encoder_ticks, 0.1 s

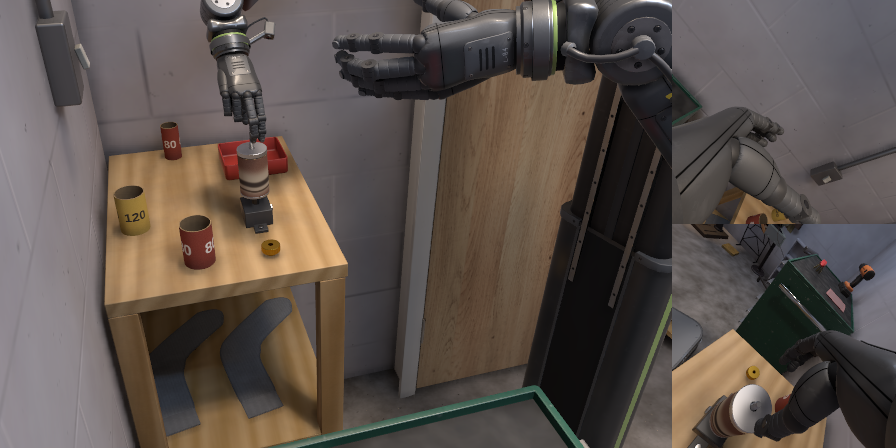R joints 82 78 -112 90 133 -53 -92, 417 -383 1047, 0 1 -100, 20 98 1, 63, tips 12 2 105, 20 77 106, 6 77 105, -8 34 56, -18 33 50. L joints 17 26 -13 135 48 -57 102, 477 56 1326, 17 -99 2, -95 -16 28, 81, tips 13 10 103, 18 -89 104, 3 -89 105, -11 -90 102, -24 -88 86. Torso joints 934. Base. Camera 811 508 1474, -45 -71 -54, -85 53 0
2977,2938,775,3067,3559,1449,1002,63,12,2,105,20,77,106,6,77,105,-8,34,56,-18,33,50,2243,2346,1905,3579,2595,1403,3208,81,13,10,103,18,-89,104,3,-89,105,-11,-90,102,-24,-88,86,934,0,0,2048

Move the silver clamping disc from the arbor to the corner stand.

2930,2929,774,3031,3598,1490,966,63,12,2,105,20,77,106,6,77,105,-8,33,55,-18,33,50,2244,2347,1905,3577,2596,1404,3208,81,13,10,103,18,-89,104,3,-89,105,-11,-90,102,-24,-88,86,934,0,0,2048
